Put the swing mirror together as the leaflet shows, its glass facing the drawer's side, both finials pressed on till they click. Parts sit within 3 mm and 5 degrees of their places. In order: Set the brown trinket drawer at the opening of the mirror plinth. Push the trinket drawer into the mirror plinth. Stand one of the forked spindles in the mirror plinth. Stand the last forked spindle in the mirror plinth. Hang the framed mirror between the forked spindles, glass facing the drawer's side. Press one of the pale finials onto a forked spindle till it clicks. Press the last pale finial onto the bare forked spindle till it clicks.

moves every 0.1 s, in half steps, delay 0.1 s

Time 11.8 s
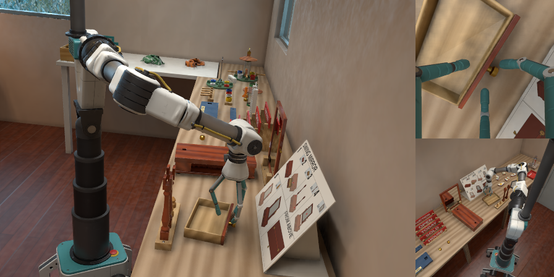C523 R531687521500600500598500479053t500466700i528517700m471517700e457577489

R497532500t500505500i496497500
R497538500t500505500i495497500m505497500
R497536500t500505500i495497500m505497500
R496528502501500498500t500505500i495497500m505497500
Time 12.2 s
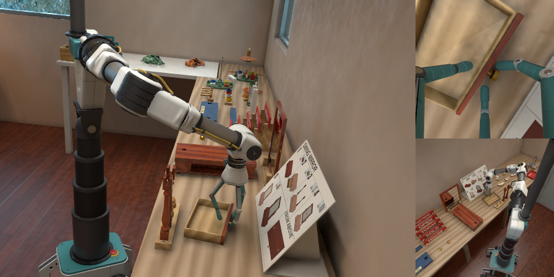C523 R532693521500600500598500479039t500473700i522513700m478513700e458578490

R496516502t500505500i495497500m505497500
Rt500505500i495498500m505497500
Rt500505500i495498500m505497500
Rt500505500i495497500m505497500
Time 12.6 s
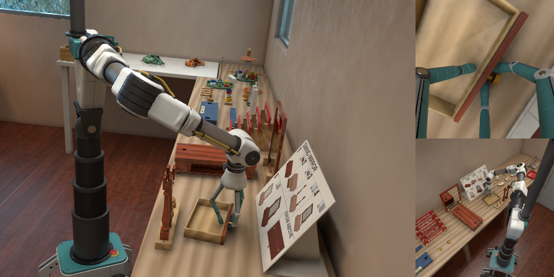C523 R531695521500600500598500479025t500480700i516510700m484509700e459579490

Rt500505500i496497500m505497500
Rt500505500i496497500m505497500
Rt500501500i495497500m501499500
hold
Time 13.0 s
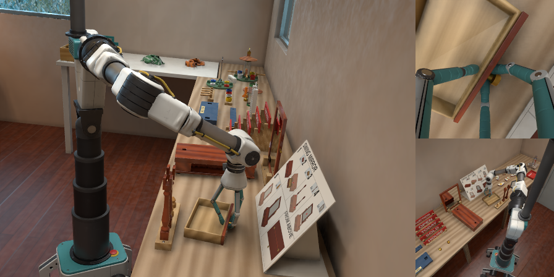C523 R531695521500600500598500479017t500483700i512508700m488508700e459579490

Ri499499499
Rt500510497i491494496m511493496
Rt500518493i482489491m521488491
Rt500524491i474484487m527484487
Rt500519493i479486490m521486490
Rt500515495i483488492m517488492
hold
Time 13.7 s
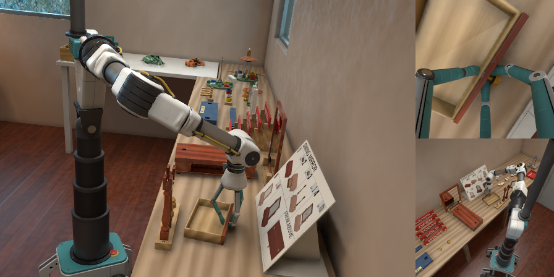C523 R531695522500600500598500479013t500485699i510507699m490507699e459579490

Rm517487492
hold
R497494503
hold
hold
Ri484487492m516487492
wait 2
R497480500
R497464500
R496456502500502500500
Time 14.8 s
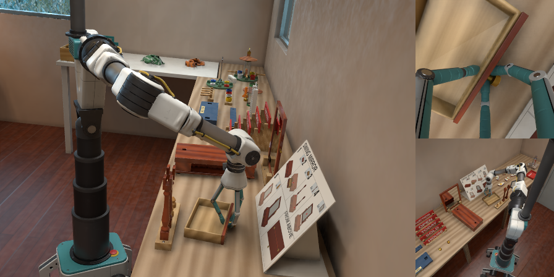C523 R532694522500600500598500479013t500485699i510507699m490506699e458578490

R496454505500508500500
R498454514497520500500t500519494i482487492m518486492
R501454527497534500500t500521492i479485490m520484490
R502454548494550501500t500523491i477484489m523483488
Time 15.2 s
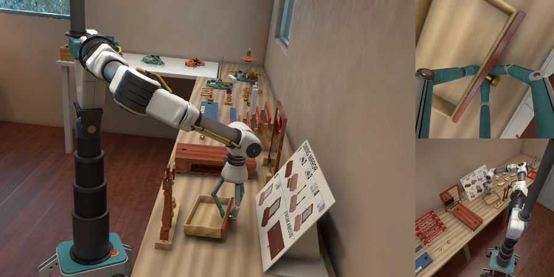C523 R532687522501600500596499473013t500484699i510506699m491506699e457576489

R498454568496560499500
R492460587494568498500t500522492
R485466602494572498500m522483489
R477474611494574498500
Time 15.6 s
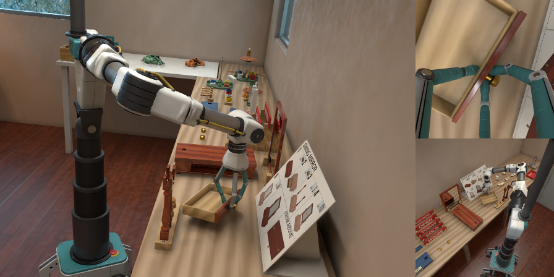C523 R532681533501600497583498444012t500484699i510506699m491506699e460579491

R472480618494574498500
R468484622495574496500i485483492m516482491
R466490622494574495500i490482493m512480492
R468492619495572493500e556536539
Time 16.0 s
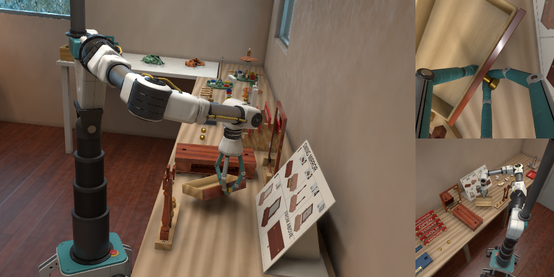C523 R528679551501600493554494416007t500484699i503506697m497506697e467585495

R470496611495568493500i490481493m510480492e555538543
R478500589497558495500e548528540
R482506566498548496500t500524491i491482493m509480492
R488518539500532497500
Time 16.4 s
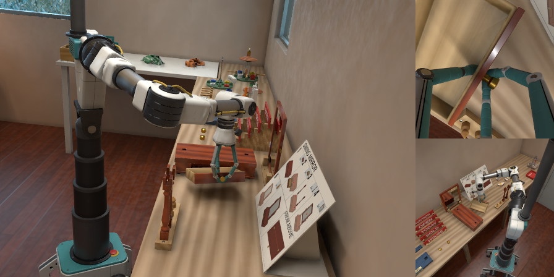C523 R524679567501600490521490403006t500483700i504505698m497505697e476590502

R494526523
R497534513i492482493m508480493
R498534509
R496526507i493481494m507480493
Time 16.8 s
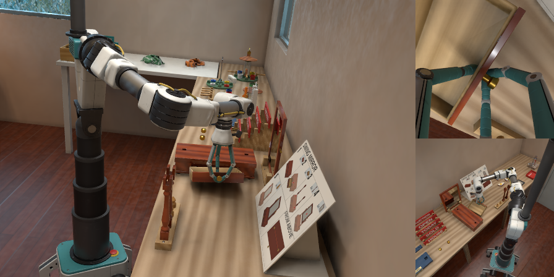C523 R523683571501599490511490401007t500482700i504504698m496504698e478593504

hold
hold
hold
hold
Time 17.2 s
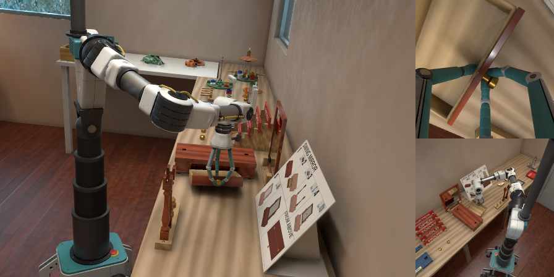C523 R523686572501599490511490401007t500482700i504504698m496504698e478593505

hold
hold
R498498499504500498500
R500500497511500499500
R499504494518500500500
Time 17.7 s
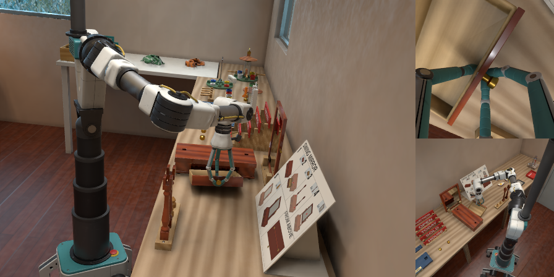C523 R523686571501600491511491401007t500482700i504504698m496504698e477593504

R499504494520500501500
R501500498516500500500
R499496507510500501500t500526490i494482493m507481493
R498492512
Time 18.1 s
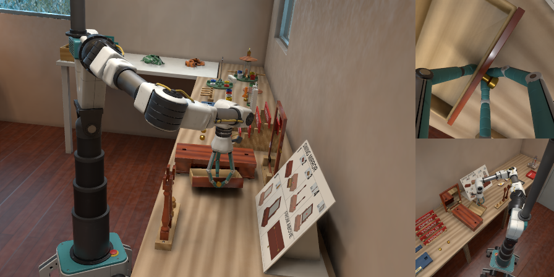C523 R524687571501600500511500401007t500482700i504504698m496504698e474591501

R498490514
R498490514
R497490516
R498494514503500500500
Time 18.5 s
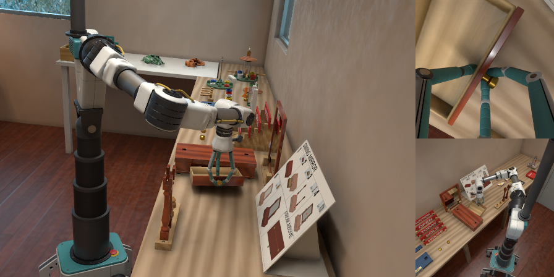C523 R524686573500600501511501401007t500482699i505504698m496504698e475592501

R500498513506500499500
R501502511507500501500
R504504511507500501500
R504504511507500501500
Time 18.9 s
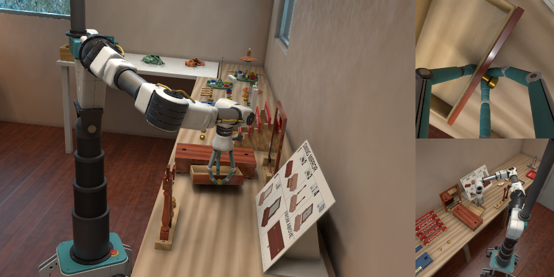C523 R524687575500600503511503401007t500482699i505504698m496504698e475592502

R507504511
R507504511506500499500
R507504511506500499500
R502504510507500501500t500527490i494482494m506481494
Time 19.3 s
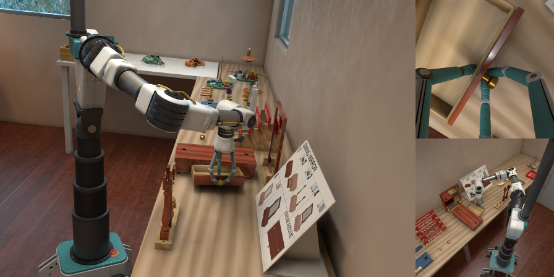C523 R526688577500600506511506401007t500482699i505504698m496504698e476593502

R498502512507502501500
R495502512508502499500
R494502513
R493504512507502501500
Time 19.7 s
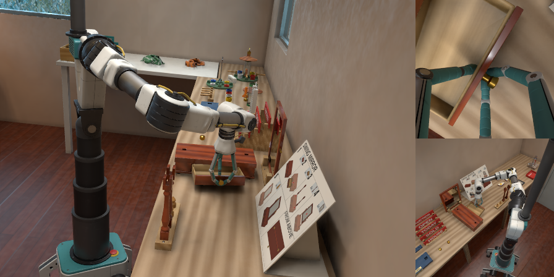C523 R526689579500600510510510401007t500482700i505504698m496504698e475593502

R491504514507502501500
R493504512507504501500
R493502512
R491500514504504498500
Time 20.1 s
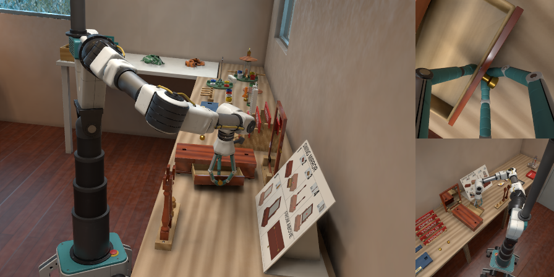C523 R525690581499599513509513401007t500482700i505504698m496504698e475594502

R492500516503504500500
R492500516503504500500t500528489
R493500515503504500500
R493498515503504500500
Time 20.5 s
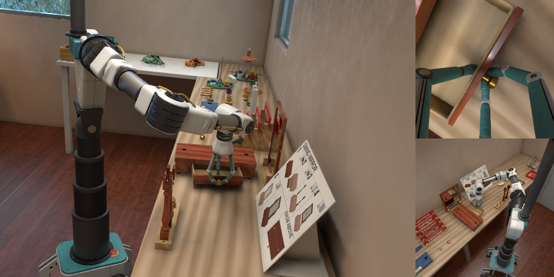C523 R524691583500599514507514401007t500482699i505504698m496504698e476594502

R491498514503504500500
R491498514503504500500
R493500515503504500500
R493500515504504501500
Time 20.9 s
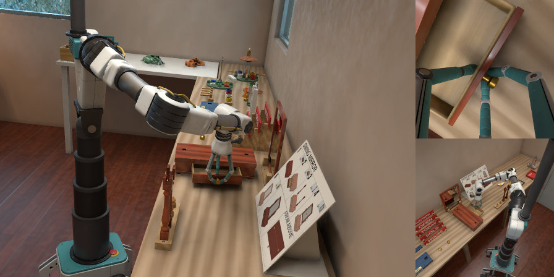C523 R524691585500599516505516401007t500482699i505504698m496504698e476595503

R492500516
R490500515503504500500
R490500515503504500500
R491500514503504500500
